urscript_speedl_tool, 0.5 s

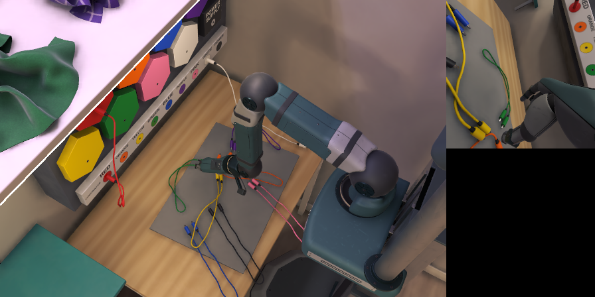R -26 1403 854, -8 86 51, -99 -13 6, 49, tips 15 3 124, 15 90 125, 7 43 74. Base. Camera 1493, 1 83 55, 100 -1 0

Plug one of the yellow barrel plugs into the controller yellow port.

speedl(in_tool([0.023, -0.004, 0.036, 0.00, 0.01, 0.01]), a=5)
rq_move(126)
set_thumb([0.000, 0.000, 0.000])
set_index([0.000, 0.000, 0.000])
set_middle([0.000, 0.000, 0.000])
set_base([0.000, 0.000, 0.000])
